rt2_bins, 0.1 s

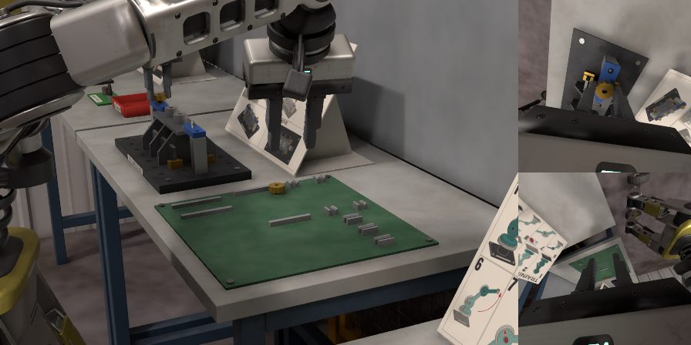R 399 -279 1128, -4 40 -92, -100 -8 1, 30. L 207 754 952, 0 0 -100, 91 41 0, 31. Base. Camera 294 -1198 1395, 7 95 -32, 100 -8 -4

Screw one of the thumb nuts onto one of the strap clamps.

0 128 128 128 128 128 128 186 128 128 128 128 128 87 253 128 128 128
